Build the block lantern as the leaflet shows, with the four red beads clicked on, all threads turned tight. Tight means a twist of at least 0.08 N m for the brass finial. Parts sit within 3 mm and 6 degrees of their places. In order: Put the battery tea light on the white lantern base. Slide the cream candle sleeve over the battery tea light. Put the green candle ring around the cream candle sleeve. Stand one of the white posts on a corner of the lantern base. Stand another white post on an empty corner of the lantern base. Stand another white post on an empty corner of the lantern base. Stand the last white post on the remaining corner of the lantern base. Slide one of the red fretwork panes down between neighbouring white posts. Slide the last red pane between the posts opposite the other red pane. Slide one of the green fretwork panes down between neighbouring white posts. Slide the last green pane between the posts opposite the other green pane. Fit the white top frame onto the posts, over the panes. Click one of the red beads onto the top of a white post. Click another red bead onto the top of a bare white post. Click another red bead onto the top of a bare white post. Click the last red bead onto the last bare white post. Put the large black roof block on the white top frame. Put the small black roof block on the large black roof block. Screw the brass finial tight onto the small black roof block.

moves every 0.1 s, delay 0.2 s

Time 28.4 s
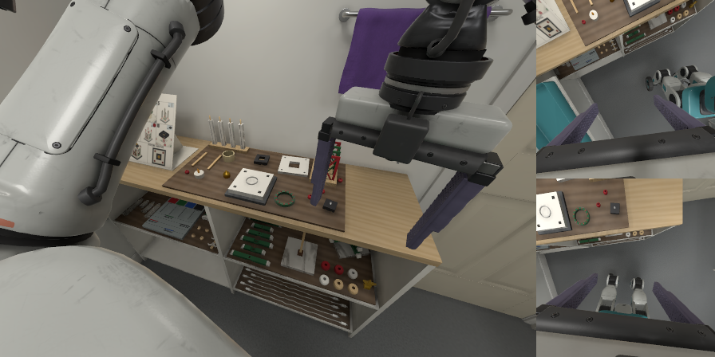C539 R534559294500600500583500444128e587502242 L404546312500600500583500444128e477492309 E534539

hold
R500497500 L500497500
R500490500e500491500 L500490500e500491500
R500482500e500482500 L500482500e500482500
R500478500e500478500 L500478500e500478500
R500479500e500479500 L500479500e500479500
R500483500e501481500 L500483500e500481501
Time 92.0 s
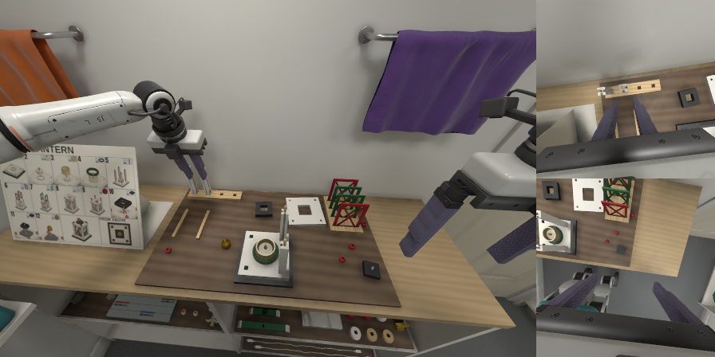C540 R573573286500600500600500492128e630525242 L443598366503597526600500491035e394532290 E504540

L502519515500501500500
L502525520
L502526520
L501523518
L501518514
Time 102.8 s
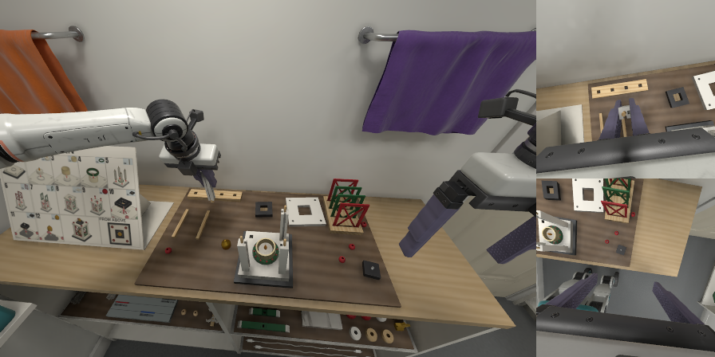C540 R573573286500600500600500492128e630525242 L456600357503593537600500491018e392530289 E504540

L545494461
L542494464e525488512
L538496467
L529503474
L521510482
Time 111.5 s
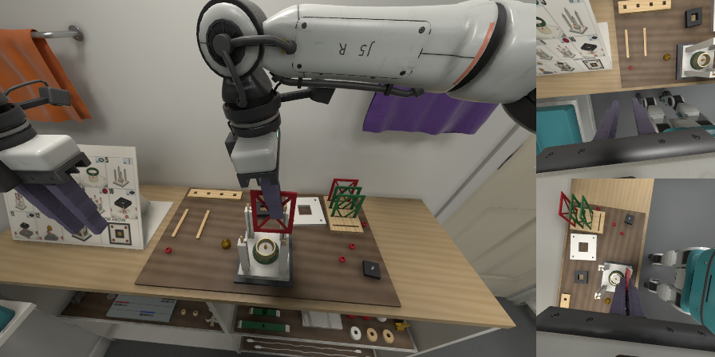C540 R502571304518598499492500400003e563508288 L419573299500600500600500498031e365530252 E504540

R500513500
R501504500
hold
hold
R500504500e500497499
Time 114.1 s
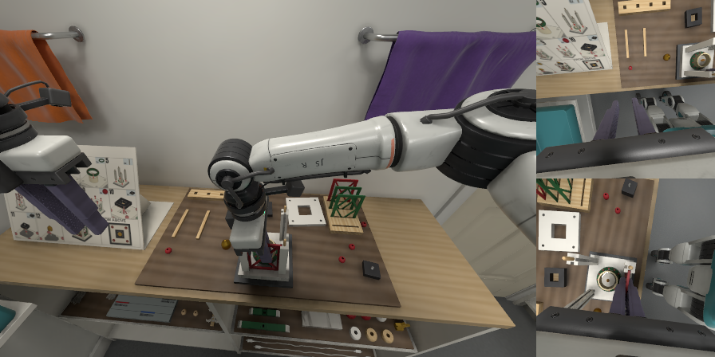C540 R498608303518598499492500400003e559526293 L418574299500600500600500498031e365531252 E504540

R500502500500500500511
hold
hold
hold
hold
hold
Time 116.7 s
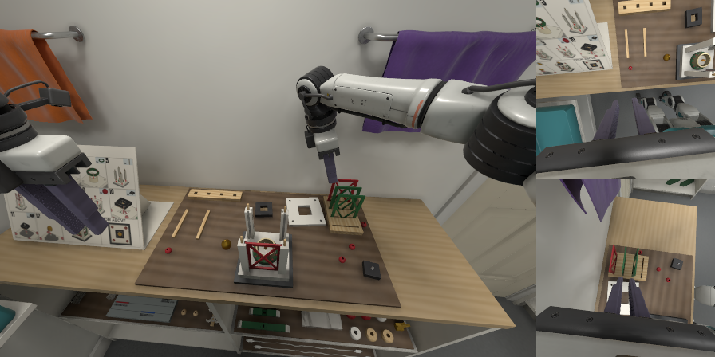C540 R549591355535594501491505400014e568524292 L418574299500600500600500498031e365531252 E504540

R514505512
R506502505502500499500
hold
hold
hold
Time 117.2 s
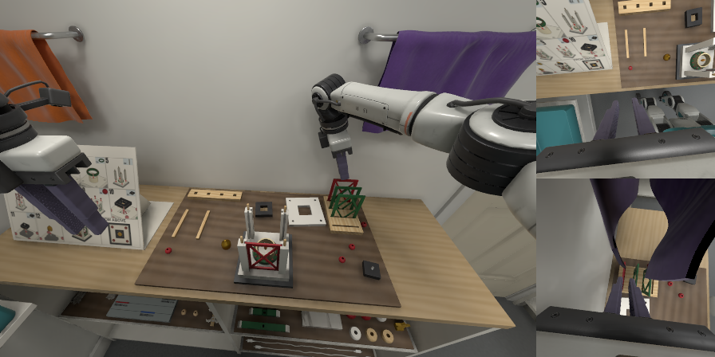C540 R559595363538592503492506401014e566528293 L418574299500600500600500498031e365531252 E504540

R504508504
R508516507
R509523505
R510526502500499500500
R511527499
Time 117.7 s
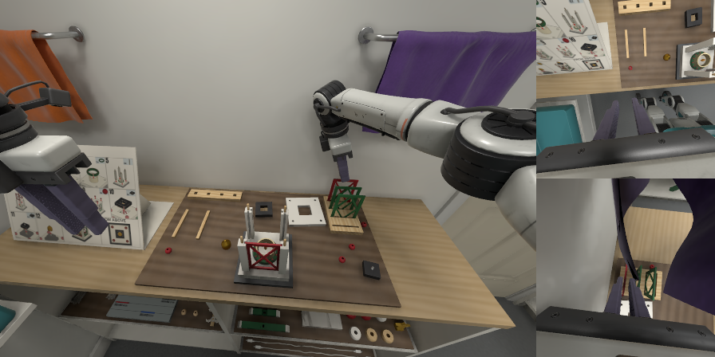C540 R562599364538592503491506401014e565531293 L419574299500600500600500498031e365531252 E504540

R511526498
R509523498
R507517498
R503509498
hold
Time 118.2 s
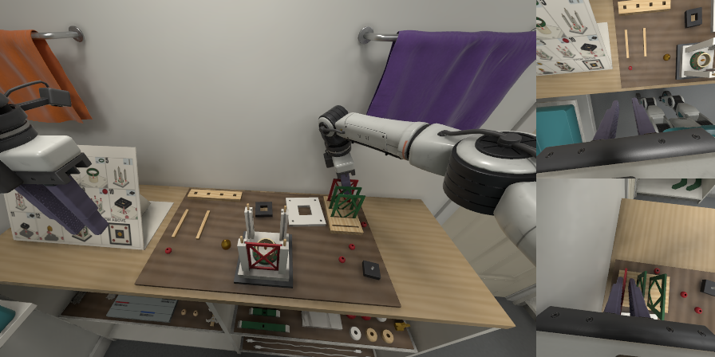C540 R567613364538592503492506400014e569537293 L419574299500600500600500498031e365530252 E504540

R500500500
R500500500500500500486
hold
hold
hold
hold
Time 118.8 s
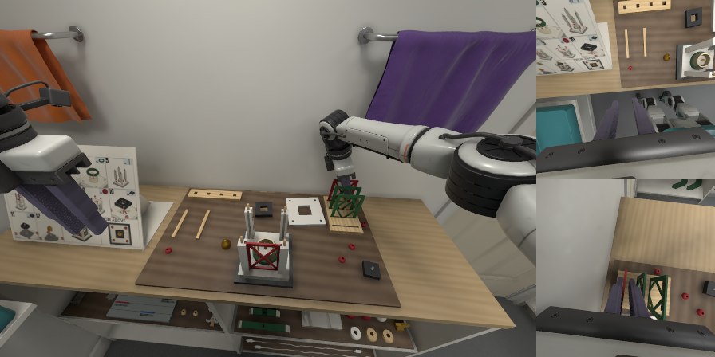C540 R567615363538592503492506401011e571538293 L418574299500600500600500498031e365531252 E504540

hold
R500500500
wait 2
R500489499
R498478499
R489476501
R478482502499500500500
R464486500
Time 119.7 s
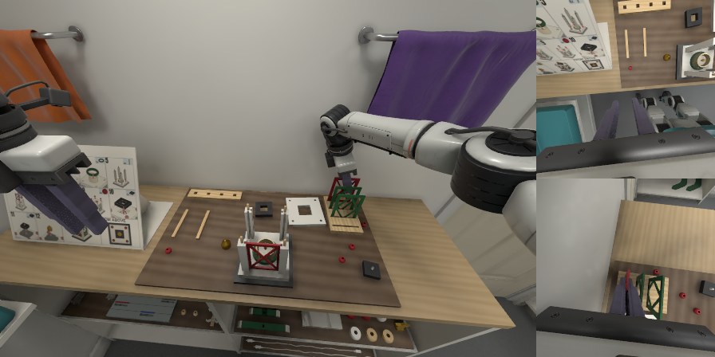C540 R567610363538592503492507401003e571535293 L418574299500600500600500498031e365530252 E504540

R453486495499501500500
R451480484499500500500
R455474474499500500500
R459471468498500500500
R460470466e492476496
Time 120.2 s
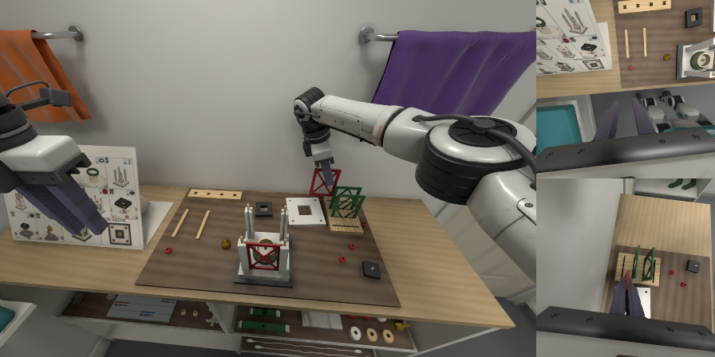C540 R547600360538593502492505400003e558532294 L419574299500600500600500498031e365530252 E504540

R459469466
R460469466498501500500
R460469467
R460470467498500501500e477477491
R463473469498500501500e477477489
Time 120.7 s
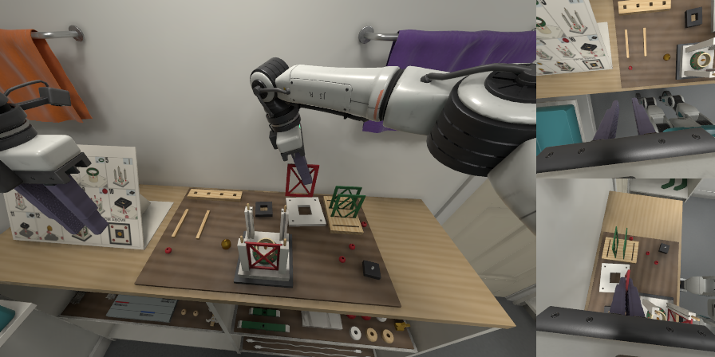C540 R524583343538592500492503400003e553519291 L419573299500600500600500498031e365530252 E504540

R468476473e478485491
R475486479498500500500
R482498485
R490509492
R497516497
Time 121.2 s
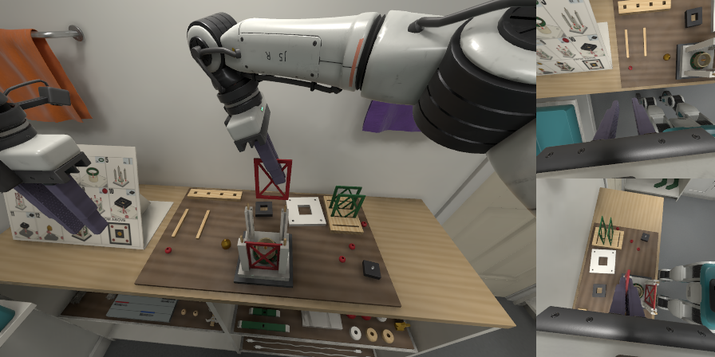C540 R505570327538593497492500400003e542510287 L419573299500600500600500498031e365530252 E504540

R500512500
hold
hold
hold
R500504500
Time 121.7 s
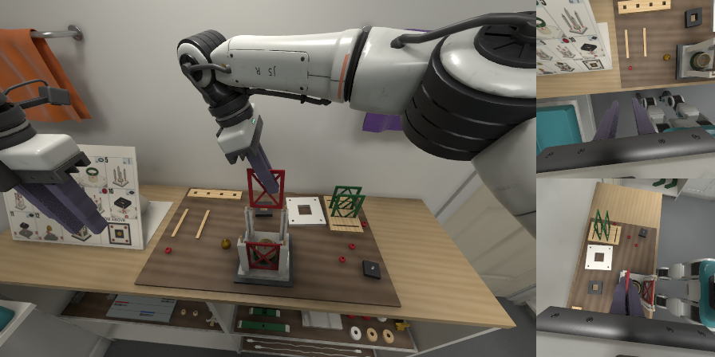C540 R503574325538593497492500400003e541512287 L419573299500600500600500498031e365530252 E504540

R500507500
R500508500
R500507500
hold
hold
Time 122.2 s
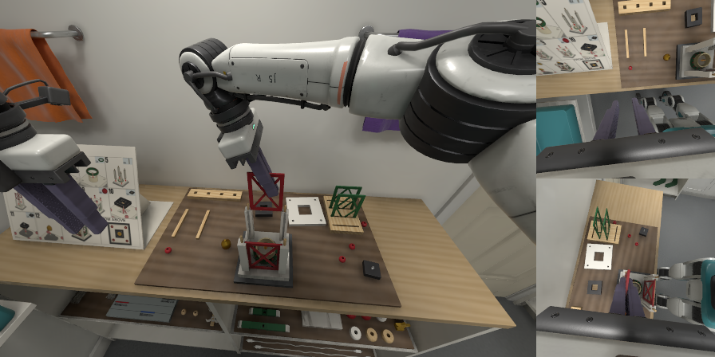C540 R503577325538593497492500400003e541513288 L419573299500600500600500498031e365530252 E504540

hold
R500511500
R500523500
R500529500
R500531500
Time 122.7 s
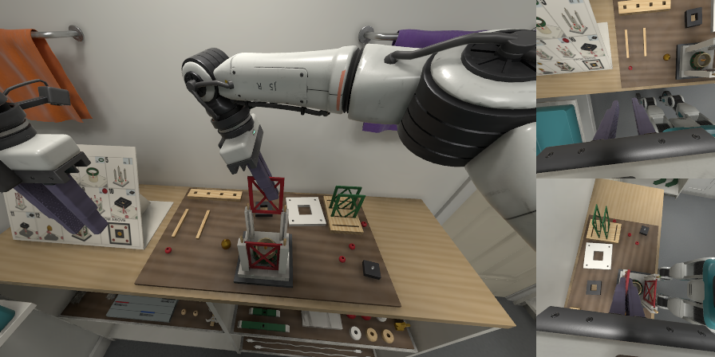C540 R503581325538593497492500400003e541514288 L419573299500600500600500498031e365530252 E504540

R500533500
R500532501
R500531501
R500528500
R500521499
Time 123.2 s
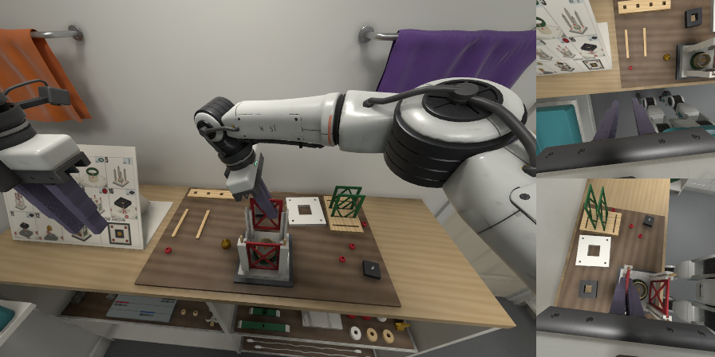C540 R503598325538593497492500400003e542523291 L419573299500600500600500498031e365530252 E504540

R500514500
R500508500
R500502500
hold
hold
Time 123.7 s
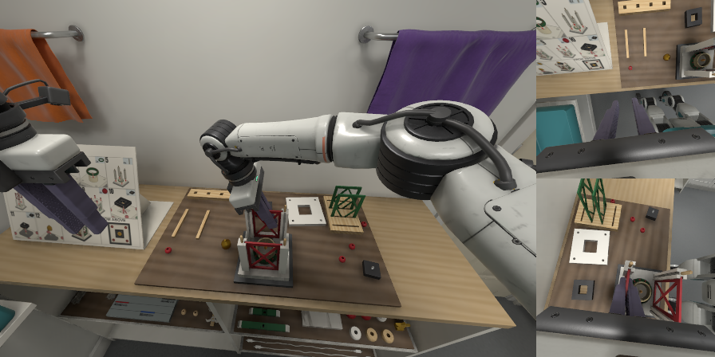C540 R503607325538593497492500400003e541528292 L419573299500600500600500498031e365530252 E504540

R500501500500500500511
hold
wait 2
R500493500
R500480500
R500468500
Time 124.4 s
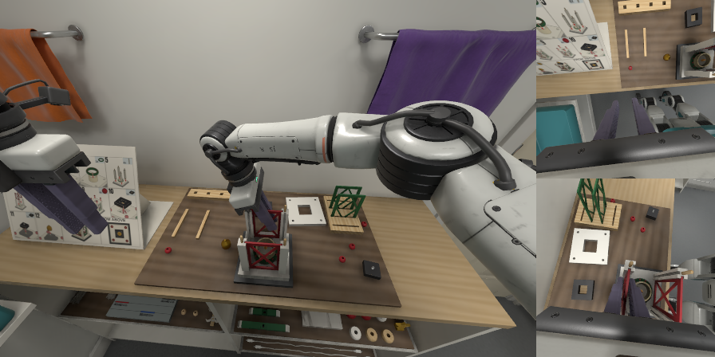C540 R503607325538593497492500400014e541528292 L419573299500600500600500498031e365530252 E504540

R500462500
R506459502
R515458506500500500500
R529467511
R543483517500500501500
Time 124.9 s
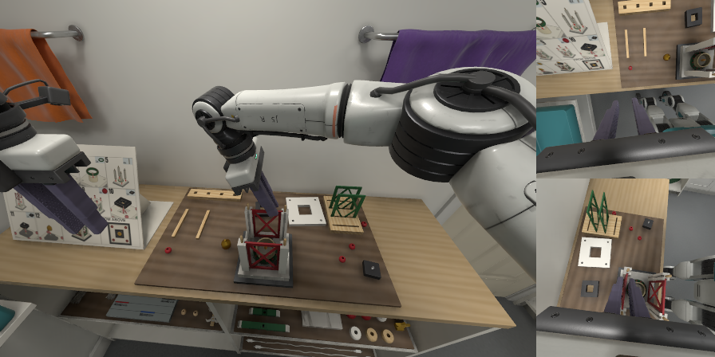C540 R504590326538593497492500400014e543519290 L419573299500600500600500498031e365530252 E504540

R552499521
R554511522
R553517521499500501500e537505500
R552519521500500501500
R551518520
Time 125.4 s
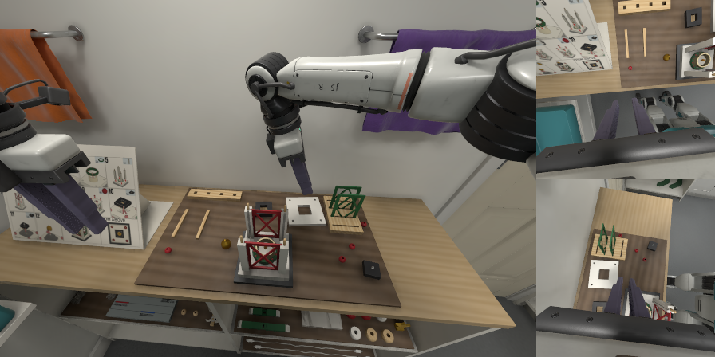C540 R527583335536593497492500400014e561515290 L418573299500600500600500498031e365530252 E504540

R549518519500501501500
R541514516
R530510512
R517506507
R506502503
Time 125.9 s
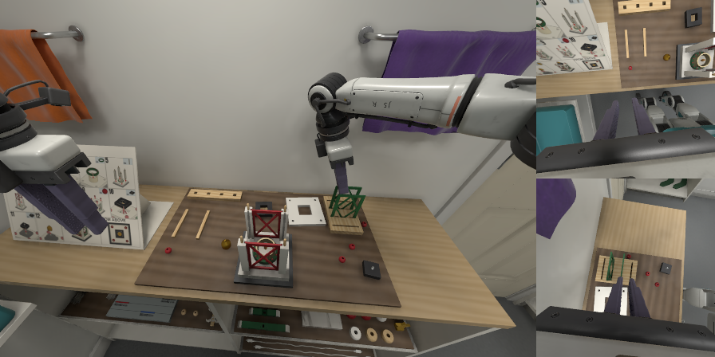C540 R554593345534594496491499400014e578520289 L418573299500600500600500498031e365530252 E504540

hold
hold
hold
R503509500
R507518499
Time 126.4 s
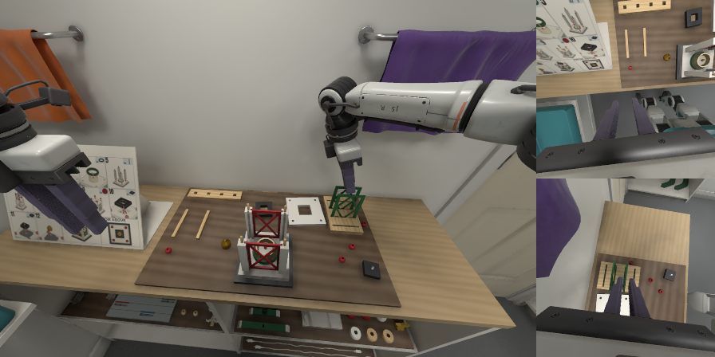C540 R558594347534594497491500400014e579521289 L418573299500600500600500498031e365530252 E504540

R509524499
R510526500
R509527499
R509525499
R508521499
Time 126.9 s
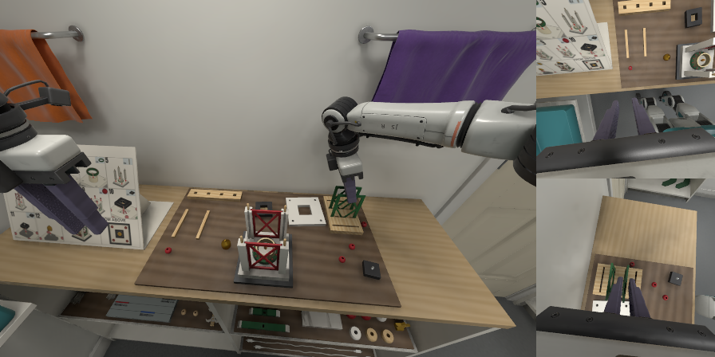C540 R562606347534594497491500400014e582526289 L419573299500600500600500498031e365530252 E504540

R506516499
R503509500
R501503500
hold
R500500500500499500486
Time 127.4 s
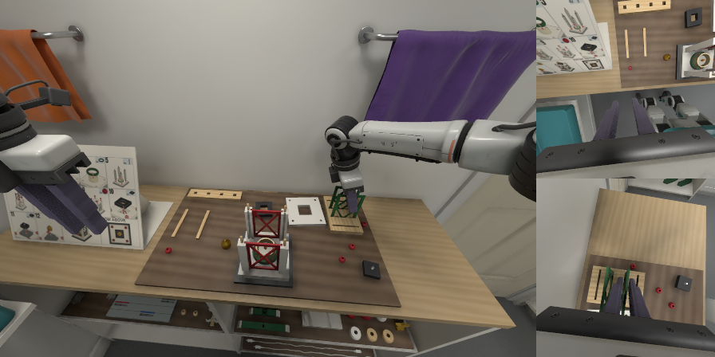C540 R566614346534594497491500400014e584531289 L419573299500600500600500498031e365530252 E504540

hold
hold
hold
hold
hold
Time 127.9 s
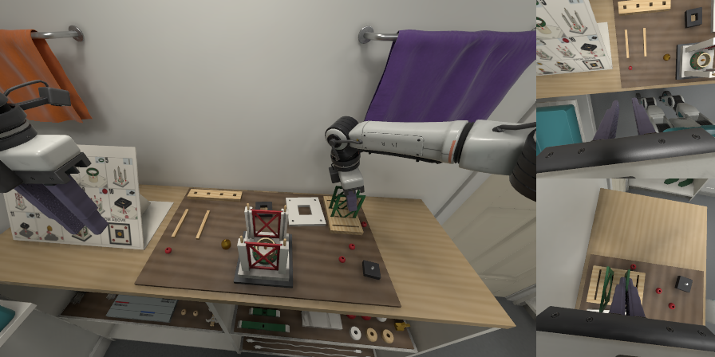C540 R566614346534594497492500400003e584531289 L418573299500600500600500498031e365530252 E504540

hold
hold
R500489500
R499477499
R492472496500494500500
R484472492500487500500
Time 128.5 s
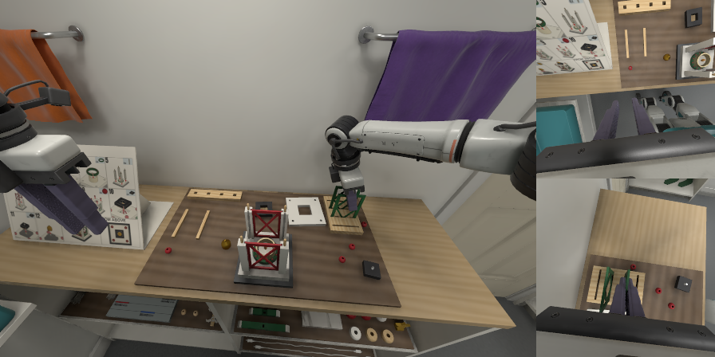C540 R566613346534594497492500400003e585530289 L418573299500600500600500498031e365530252 E504540

R473471486500477500500e504475493
R462470480500469500500
R456470477499465500500
R455470477499464500500
R455470478499463500500
